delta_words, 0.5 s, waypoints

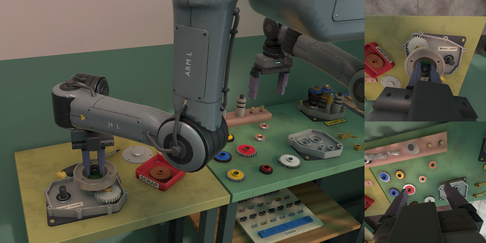R 293 526 1129, 0 100 0, 91 0 41, 94. L -182 596 795, 0 100 0, -97 0 -25, 23. Base. Camera 682, 3 50 87, 100 -5 0

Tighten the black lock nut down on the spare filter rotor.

R right 0 L right 0 cw 16 open 15 B500500500
